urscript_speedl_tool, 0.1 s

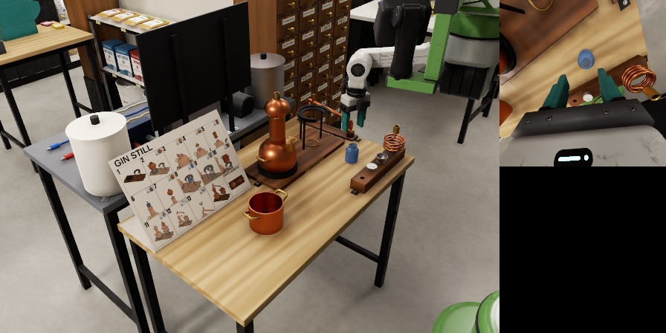R 341 765 1376, 0 100 1, 90 0 43, 56. Base. Camera 921, -2 56 83, 100 4 0

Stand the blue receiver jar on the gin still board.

speedl(in_tool([-0.004, 0.021, 0.072, 0.00, 0.00, 0.00]), a=5)
rq_move(104)
set_base([0.000, 0.000, 0.00])
